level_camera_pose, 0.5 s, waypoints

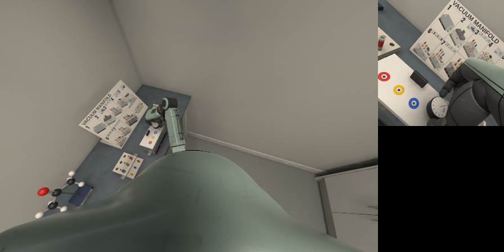R -235 750 463, -3 100 0, -98 -3 18, 31, tips 19 21 149, 20 90 150, 8 52 89, -13 48 79. Base. Camera 1749, 0 86 52, 100 0 0
R441687366497600500402497518031t500500500i500500500m500500500r500500500 B500500500

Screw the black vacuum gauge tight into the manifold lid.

R441687366498600500402498521022t500505500i500494500m500500499r500500499
